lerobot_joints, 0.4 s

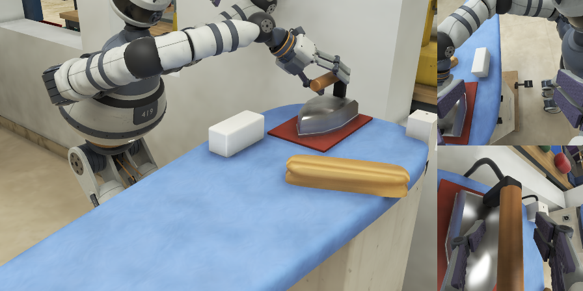R joints 137 -1 87 65 94 47 -32, 565 184 108, 50 61 -62, 77 0 64, 72. L joints 160 64 110 103 -32 -91 156, 266 162 274, 14 -74 -66, -98 -1 -19, 120. Torso joints 361. Camera 1119 -880 514, -59 68 -44, 76 65 -1
{"right_j1.pos": 137.2, "right_j2.pos": -0.7, "right_j3.pos": 87.4, "right_j4.pos": 64.9, "right_j5.pos": 94.1, "right_j6.pos": 47.2, "right_j7.pos": -31.8, "right_grip.pos": 60, "left_j1.pos": 159.9, "left_j2.pos": 64.3, "left_j3.pos": 109.8, "left_j4.pos": 102.9, "left_j5.pos": -31.6, "left_j6.pos": -90.8, "left_j7.pos": 155.6, "left_grip.pos": 100, "t1.pos": 361.4}

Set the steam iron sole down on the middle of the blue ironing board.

{"right_j1.pos": 137.1, "right_j2.pos": -0.8, "right_j3.pos": 87.4, "right_j4.pos": 64.8, "right_j5.pos": 94.1, "right_j6.pos": 47.2, "right_j7.pos": -31.8, "right_grip.pos": 27, "left_j1.pos": 159.9, "left_j2.pos": 64.3, "left_j3.pos": 109.8, "left_j4.pos": 102.9, "left_j5.pos": -31.6, "left_j6.pos": -90.8, "left_j7.pos": 155.6, "left_grip.pos": 100, "t1.pos": 361.4}
